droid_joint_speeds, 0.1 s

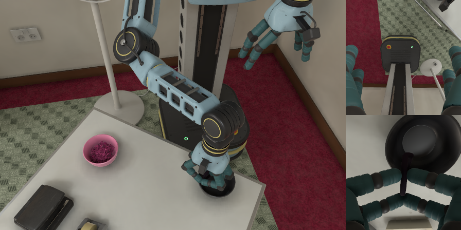R joints 53 22 -51 69 -139 94 165, 583 -199 68, 11 -11 -99, 68 73 -1, 4, tips 19 -9 109, 19 11 109, -19 6 109, -19 -6 110. L joints 110 9 -88 80 -72 98 -17, 443 -29 339, 0 0 -100, 0 -100 0, 112, tips 19 66 131, 19 -66 131, -19 -66 131, -19 66 131. Torso joints 625. Camera 881 -346 767, -59 12 -80, 19 98 1

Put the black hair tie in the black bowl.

[0.03, -0.14, -0.12, -0.07, -0.12, -0.08, 0.00, 1.00, 0.000, 0.000, 0.000, 0.000, 0.000, 0.000, 0.000, 0.000, 0.000, 0.000, 0.000, 0.000, 0.00, 0.00, 0.00, 0.00, 0.00, 0.00, 0.00, 0.00, 0.000, 0.000, 0.000, 0.000, 0.000, 0.000, 0.000, 0.000, 0.000, 0.000, 0.000, 0.000, 0.000]
